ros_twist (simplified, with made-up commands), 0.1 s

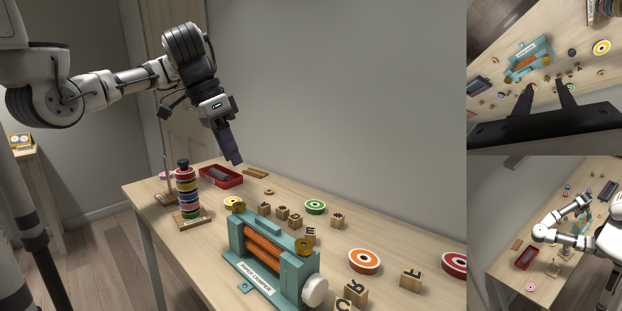R 517 -254 228, 23 -22 -95, 32 94 -14, 44. Base. Camera 252 -650 389, 53 79 -32, 81 -58 -8

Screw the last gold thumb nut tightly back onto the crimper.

finished: true
